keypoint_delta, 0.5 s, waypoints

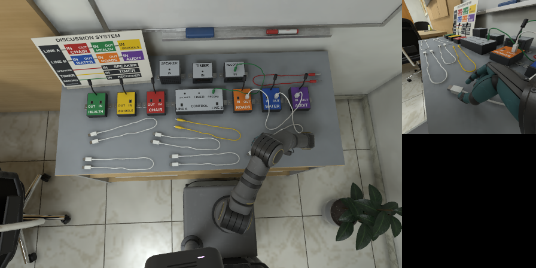R 267 1255 235, -58 67 -46, -62 0 79, 15, tips 13 20 104, 13 59 105, 5 37 62. Base. Camera 1280, 2 97 23, 100 -2 0

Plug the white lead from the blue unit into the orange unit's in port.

R488515490503500497497501504t500500500i500499500m500500500 B500500500
